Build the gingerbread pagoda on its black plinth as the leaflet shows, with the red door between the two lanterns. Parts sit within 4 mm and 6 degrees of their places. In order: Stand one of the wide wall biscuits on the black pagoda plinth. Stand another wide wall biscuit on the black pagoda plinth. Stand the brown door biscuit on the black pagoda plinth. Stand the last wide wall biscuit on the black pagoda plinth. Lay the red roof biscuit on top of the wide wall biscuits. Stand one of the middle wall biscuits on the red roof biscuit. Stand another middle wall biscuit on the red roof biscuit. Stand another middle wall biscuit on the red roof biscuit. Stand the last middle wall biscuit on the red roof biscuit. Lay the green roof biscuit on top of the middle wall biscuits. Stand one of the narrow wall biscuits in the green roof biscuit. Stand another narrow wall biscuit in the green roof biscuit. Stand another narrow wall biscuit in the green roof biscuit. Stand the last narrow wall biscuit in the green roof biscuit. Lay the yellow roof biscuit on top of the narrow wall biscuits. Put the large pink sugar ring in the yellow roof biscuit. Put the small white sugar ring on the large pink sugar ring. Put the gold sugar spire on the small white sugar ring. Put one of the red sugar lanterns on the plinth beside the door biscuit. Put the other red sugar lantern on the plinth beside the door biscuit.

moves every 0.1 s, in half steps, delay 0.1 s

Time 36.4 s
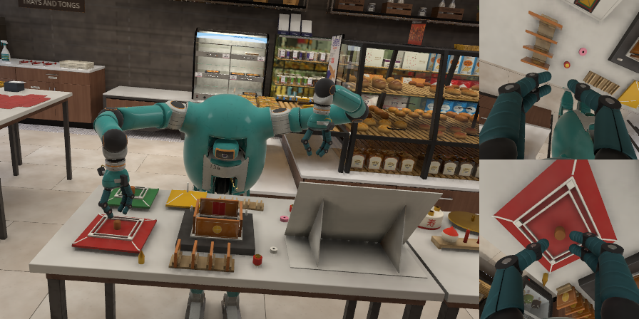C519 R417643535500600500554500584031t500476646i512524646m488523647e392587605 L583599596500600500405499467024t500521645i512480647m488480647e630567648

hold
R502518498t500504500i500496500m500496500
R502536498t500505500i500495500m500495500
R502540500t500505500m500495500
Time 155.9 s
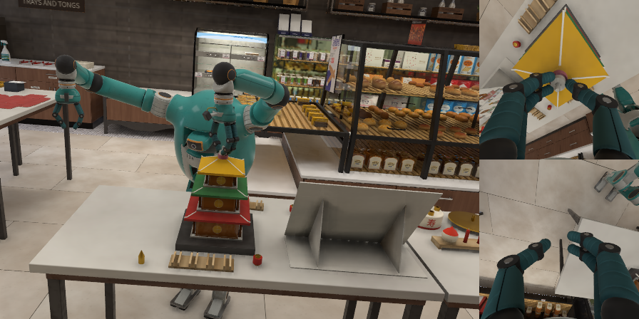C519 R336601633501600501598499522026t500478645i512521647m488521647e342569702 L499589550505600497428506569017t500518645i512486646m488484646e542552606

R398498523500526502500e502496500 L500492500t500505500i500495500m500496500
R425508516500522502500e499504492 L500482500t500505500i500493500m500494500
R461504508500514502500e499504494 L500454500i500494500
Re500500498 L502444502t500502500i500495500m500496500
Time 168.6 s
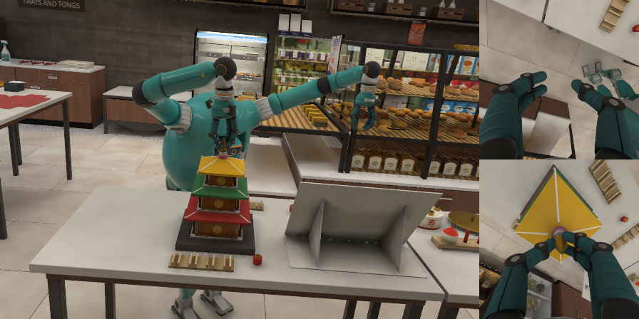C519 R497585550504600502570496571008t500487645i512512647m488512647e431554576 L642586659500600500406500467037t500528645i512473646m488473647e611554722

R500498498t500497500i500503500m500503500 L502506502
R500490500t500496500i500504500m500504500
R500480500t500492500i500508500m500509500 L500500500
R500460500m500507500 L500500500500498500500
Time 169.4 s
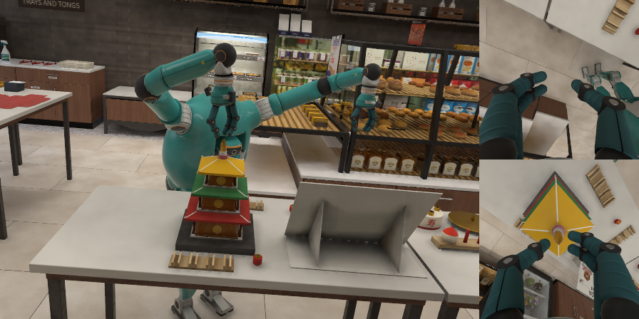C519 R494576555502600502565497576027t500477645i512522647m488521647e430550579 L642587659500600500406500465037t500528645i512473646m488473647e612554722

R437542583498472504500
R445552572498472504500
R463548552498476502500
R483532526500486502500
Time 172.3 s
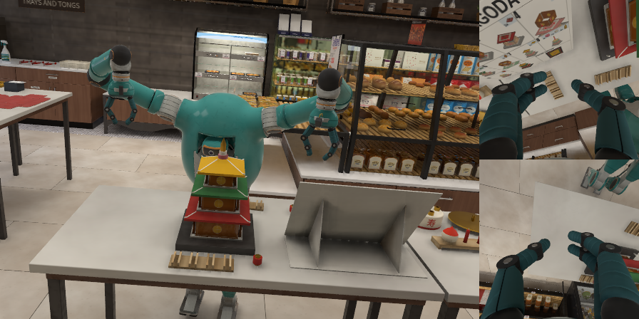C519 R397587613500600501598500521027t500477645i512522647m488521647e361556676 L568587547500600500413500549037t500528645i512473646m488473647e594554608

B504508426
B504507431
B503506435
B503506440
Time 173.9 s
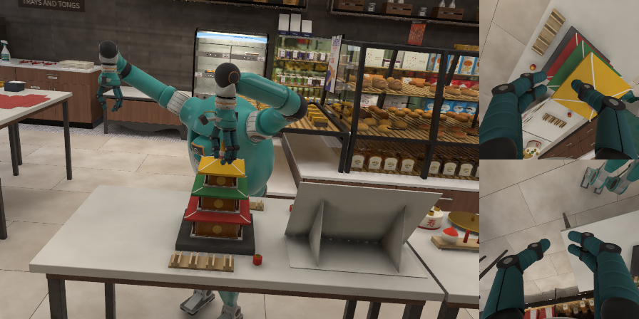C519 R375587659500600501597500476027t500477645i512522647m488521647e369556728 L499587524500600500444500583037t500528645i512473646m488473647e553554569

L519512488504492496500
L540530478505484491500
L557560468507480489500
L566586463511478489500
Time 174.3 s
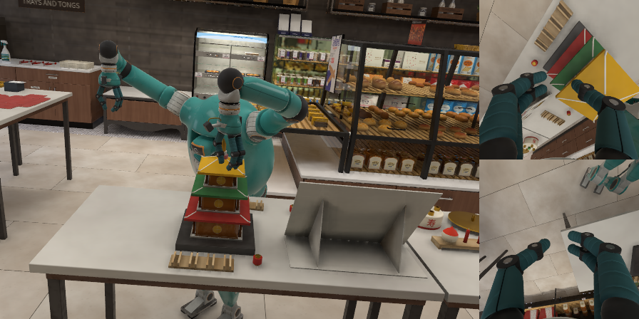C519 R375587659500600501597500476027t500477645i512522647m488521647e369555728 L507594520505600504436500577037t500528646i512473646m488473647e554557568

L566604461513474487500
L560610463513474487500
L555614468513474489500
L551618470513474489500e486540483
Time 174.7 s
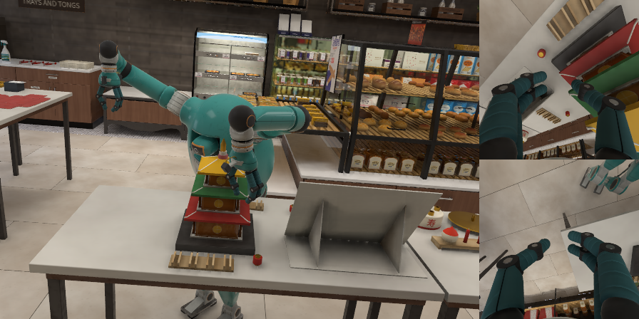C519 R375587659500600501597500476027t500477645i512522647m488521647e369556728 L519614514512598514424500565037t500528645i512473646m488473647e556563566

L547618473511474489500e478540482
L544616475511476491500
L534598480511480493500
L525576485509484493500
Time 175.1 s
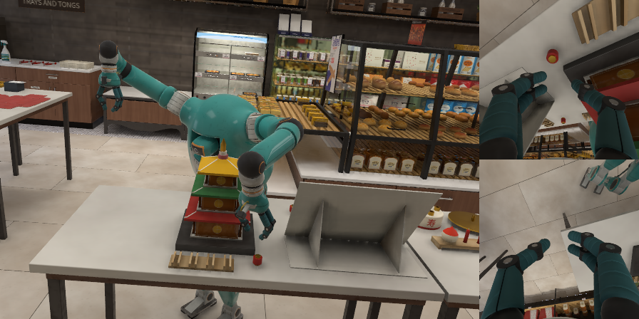C519 R375587659500600501597500476027t500477645i512522647m488521647e369556728 L530641508515595528412500548037t500528645i512473646m488473647e549577561

L511542493506490495500
hold
L500498500
hold
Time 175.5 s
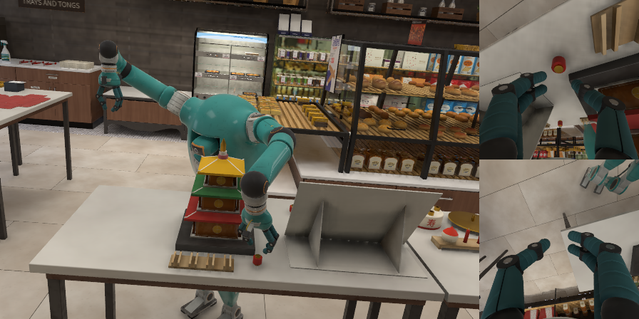C519 R375587659500600501597500476027t500477645i512522647m488521647e369556728 L532647507516594531410501544037t500528645i512473646m488473647e545581559

L500500500
hold
L500516500
L500544500
L498556500t500495500i500504500m500505500
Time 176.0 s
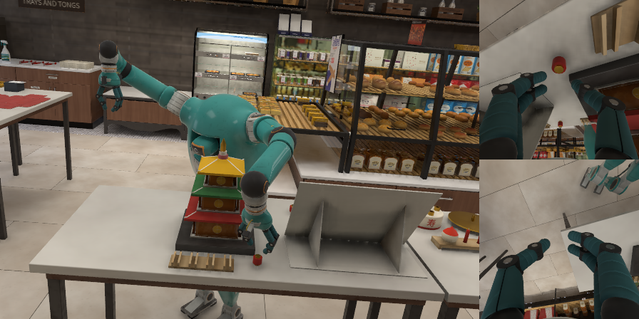C519 R375587659500600501597500476027t500477645i512522647m488521647e369556728 L532648507516594531410501544037t500528645i512473646m488473647e546581559

L498546500
L500530498t500495500i500504500m500505500
L500520500t500495500i500504500m500505500
L500512500t500495500i500504500m500505500
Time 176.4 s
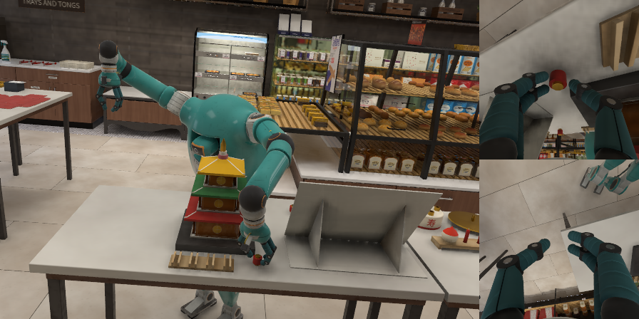C519 R375587659500600501597500476027t500477645i512522647m488521647e369556728 L532658507516594531410501544028t500523645i512477646m488478647e544587559

Lt500495500i500504500m500505500
Lt500495500i500504500m500505500
L500500500t500500499i500504500m500501500
Lt500498499i500501500m500502499
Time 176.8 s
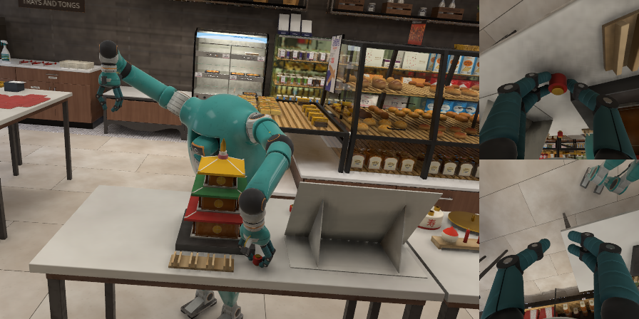C519 R375587659500600501597500476027t500477645i512522647m488521647e369556728 L532659507516594531410501544021t500519646i512480647m488482647e544587559

Lt500495498i500503499m500504498
L500496500t500491497i500504498m500506498
L500490500t500493498i500503499m500504499
L500476500i500503499m500504499
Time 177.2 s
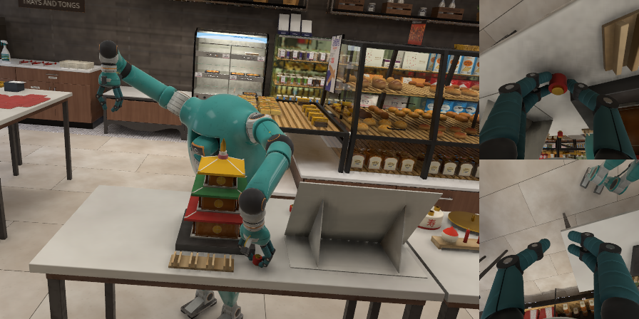C519 R375587659500600501597500476027t500477645i512522647m488521647e369556728 L532659507516594531410501544019t500518645i512481646m488482646e544587559

L500460500m500505498
L500462500i500504499
hold
L500496500t500494498
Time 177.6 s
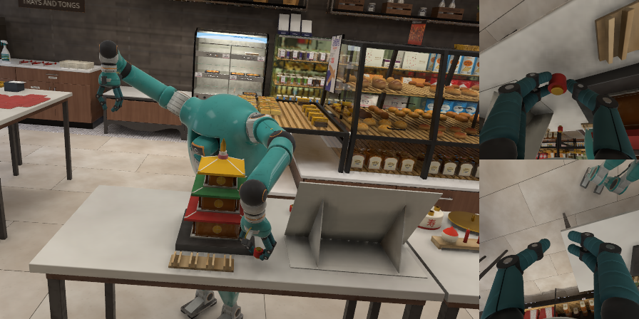C519 R375587659500600501597500476027t500477645i512522647m488521647e369556728 L532652507516594530410501544019t500518645i512481646m488482646e545583559

hold
Lt500493498
L500480502500490500500i500505499m500506499
L503446506500472500500
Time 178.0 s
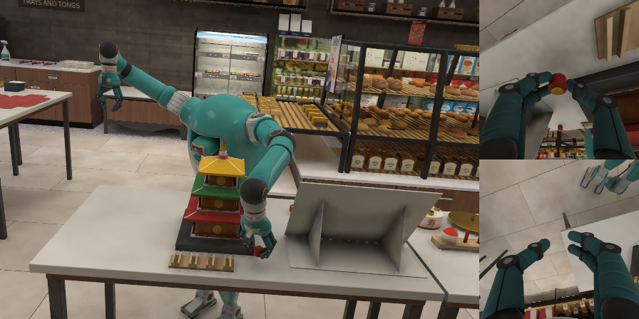C519 R375587659500600501597500476027t500477645i512522647m488521647e369556728 L532650507515594531409501541019t500518645i512481646m488482646e546583559

L506414519500458502500i500505498
L510392537500450500500m500507498
L514388559500450500500
L518398578502454500500t500492497i500505498e600444552
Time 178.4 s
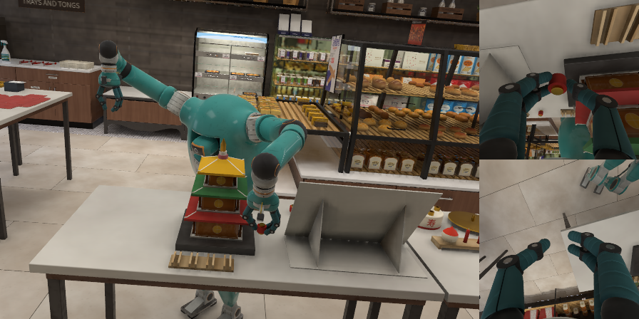C519 R375587659500600501597500476027t500477645i512522647m488521647e369556728 L533629515503594533400500508019t500518645i512481646m488482647e559572565

L522410594502466500500
L523424604502482500500
L524444612
L525462620
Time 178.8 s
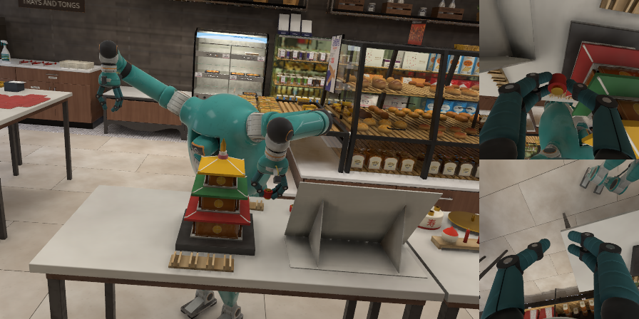C519 R375587659500600501597500476027t500477645i512522647m488521647e369555728 L538612537497594533400500491018t500517645i512481646m488482647e581567578

L524484610
L519504586
L510512553
L502508522
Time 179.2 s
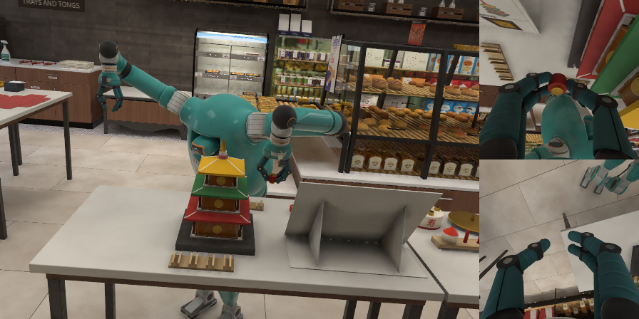C519 R375587659500600501597500476027t500477645i512522647m488521647e369555728 L541612556497594533400500491018t500517645i512481646m488482647e593570589

hold
L500500500
hold
hold
hold
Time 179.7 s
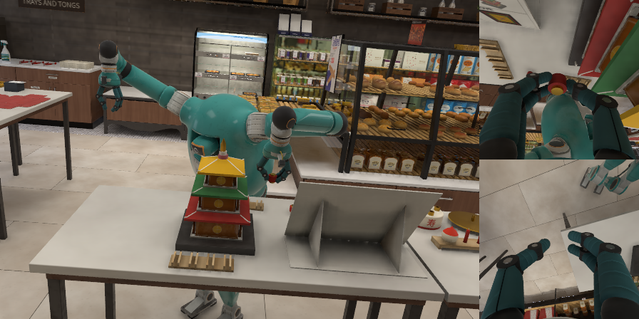C519 R375587659500600501597500476027t500477645i512522647m488521647e369555728 L541612557497594534400500492018t500517645i512481646m488482647e594570590

L502502500
hold
hold
hold
B498499505
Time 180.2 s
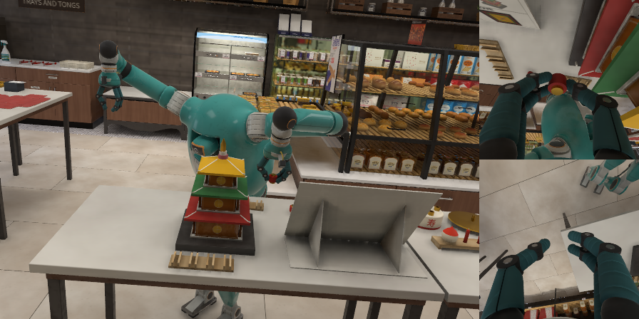C519 R375587659500600501597500476027t500477645i512522647m488521647e369555728 L542612557497594534400500492018t500517645i512481646m488482647e594570590

B492496517
B483491535
L503496506498500500500 B476487550
B471485560
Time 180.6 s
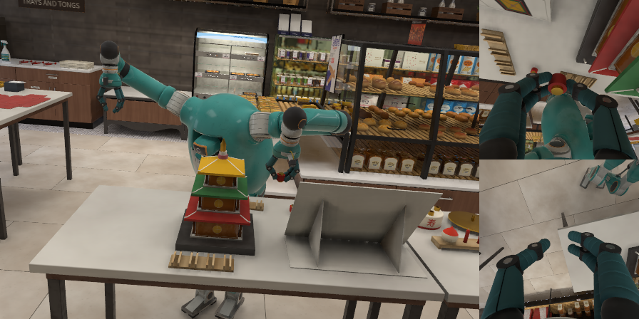C519 R378587655500600501599500483027t500477645i512522647m488521647e368555725 L552612565495594534401500485018t500517645i512481646m488482647e600570599

B470484563
B471484561
B475487552
L498500498 B483491537
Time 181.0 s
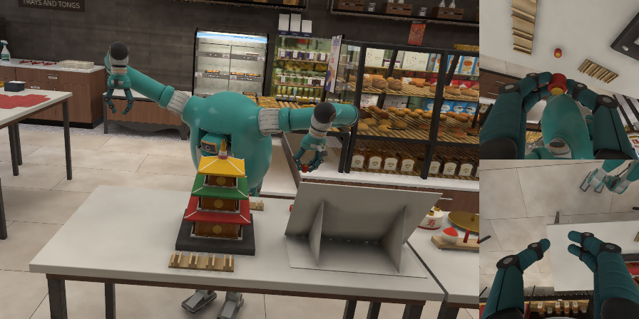C519 R389587648500600501600500501027t500477645i512522647m488521647e366555714 L576612592489594532406500467018t500517645i512481646m488482647e617570634

B491495520
hold
hold
hold
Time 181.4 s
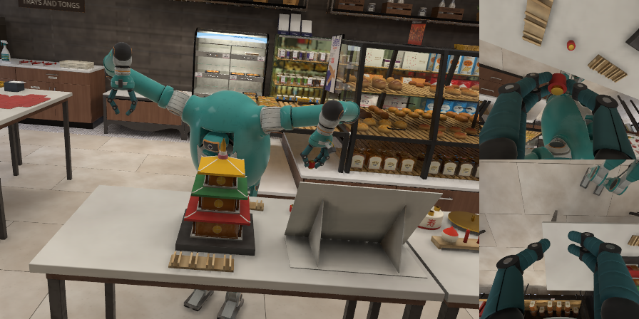C519 R392587646500600501600500507027t500477645i512522647m488521647e365555710 L582612600487594531408500462018t500517645i512481646m488482647e622570648

hold
hold
hold
hold
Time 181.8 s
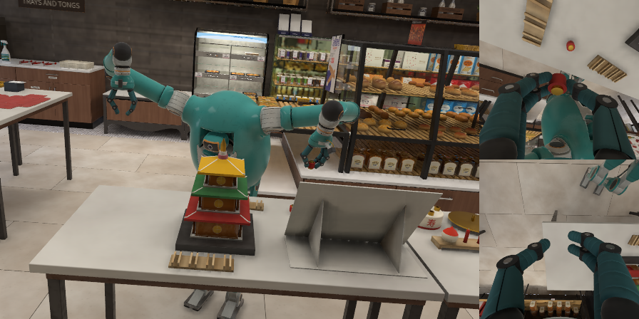C519 R392587646500600501600500507027t500477645i512522647m488521647e365555710 L582612600487594531408500462018t500517645i512481646m488482647e621570647

L477506496500476500500
L453514491498450498500
L432536485498436498500
L418556483498430498500i500505499m500508497
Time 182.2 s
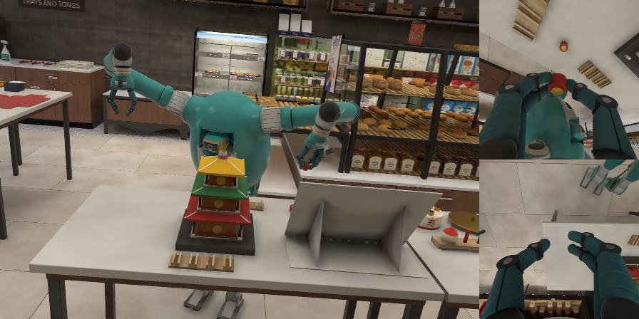C519 R392587646500600501600500507027t500477645i512522647m488521647e365555710 L573616598479595525424501436018t500517645i512481646m488482647e621570647

L413562481498428498500
L416560483498426498500
L420560482498426498500
L421558480498426498500
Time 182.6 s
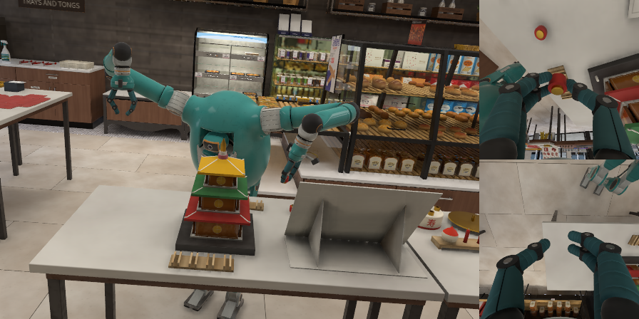C519 R392587646500600501600500507027t500477645i512522647m488521647e365555710 L556628594472595512462501407018t500517645i512482646m488483646e620569645

L421556476498426498500
L420554470498426498500
L417548457500426496500
L416540445500426496500e436496414
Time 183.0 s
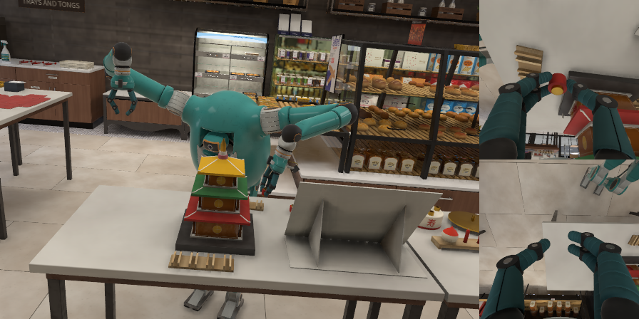C519 R392587646500600501600500507027t500477645i512522647m488521647e365555710 L537641585473596494523500403018t500517645i512482646m488483646e612569631

L430528445500432498500e434490427
L447516451500442498500e444494444
L473508471500466498500
L493502489500488500500
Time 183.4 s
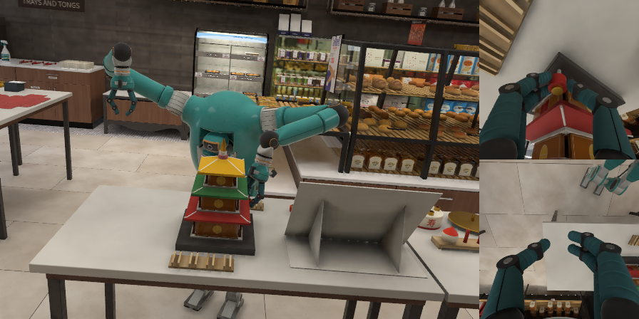C519 R391587646500600501600500507027t500477645i512522647m488521647e365556710 L525646576479597485558500419018t500517645i512482646m488483646e602568619

hold
L500500502
hold
L498504500
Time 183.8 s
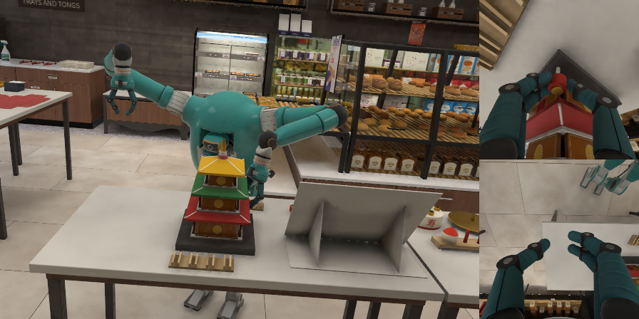C519 R392587646500600501600500507027t500477645i512522647m488521647e365556710 L525646575479597484560500420018t500517645i512482646m488483646e601568618

L498508500
L500510500502500500500
L500508500
L500508500
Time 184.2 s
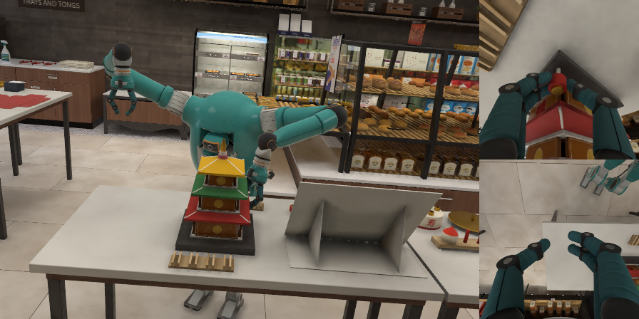C519 R392587646500600501600500507027t500477645i512522647m488521647e365556710 L525647575479597485560500420018t500517645i512482646m488483646e600569617

L500510500
L500510500
L500510500
L500508500
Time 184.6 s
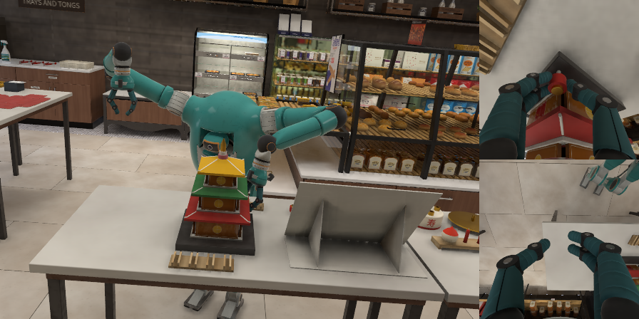C519 R392587646500600501600500507027t500477645i512522647m488521647e365556710 L525649575479597485560500420018t500517645i512482646m488483646e600569617

hold
hold
hold
L500510500
L500518500
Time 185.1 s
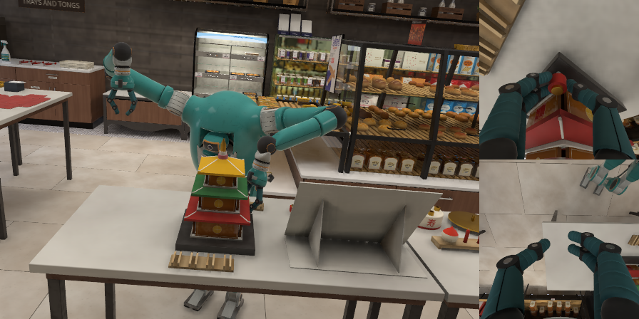C519 R392587646500600501600500507027t500477645i512522647m488521647e365556710 L525650575479597485560500420018t500517645i512482646m488483646e600570616

L502516500
L500510500t500495498i500504499m500505498
Lt500498500i500501500m500502500
Lt500501500i500499500m500499500
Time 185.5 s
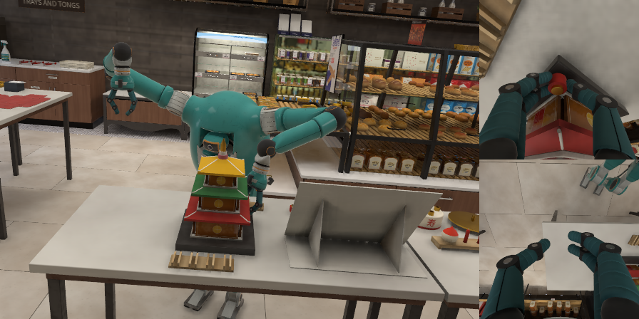C519 R392587646500600501600500507027t500477645i512522647m488521647e365556710 L525653575479597485560500420019t500518645i512482646m488483646e599571616

Lt500502500i500498500m500498500
Lt500503500i500496500m500497500
Lt500504500i500495500m500496500
Lt500508500i500492500m500492500
Li500496500m500494500
